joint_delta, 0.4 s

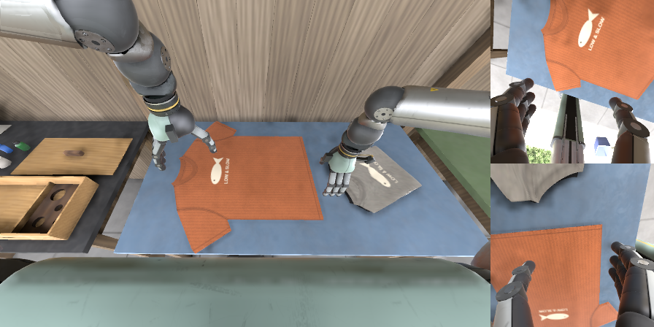R joints 111 59 -121 121 -74 3 -29, 437 -308 1009, -1 0 -100, -100 2 1, 119, tips 0 -69 146, 23 67 147, 0 67 147, -23 67 147. L joints 141 36 -118 129 -67 34 -74, 400 156 1193, 0 0 -100, 27 -96 0, 119, tips 0 69 145, 23 -67 147, 0 -67 147, -23 -67 147. Torso joints 826. Base. Head 0 55. Camera 127 -1 1541, 57 0 -82, 0 -100 0

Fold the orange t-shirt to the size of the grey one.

R476492476487536474492488t500506500i500493500m500493500r500493500 L440532442518520396608489t500495500i500507500m500507500r500507500 B500500500 E499500
